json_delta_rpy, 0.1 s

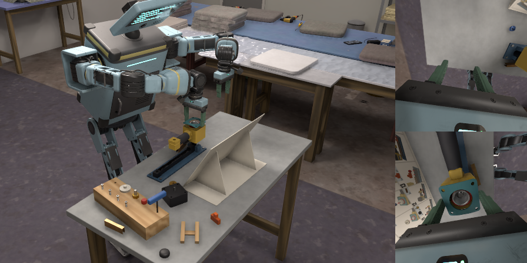R 428 76 164, 0 -1 -100, -98 -18 0, 79. L 361 342 205, 0 0 -100, 10 -100 0, 60. Base. Camera 1638 -1111 1042, -62 62 -48, 70 71 2

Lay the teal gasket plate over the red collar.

{"right": {"position": {"x": -0.1, "y": 0.2, "z": -4.1}, "grip": 0.71}}
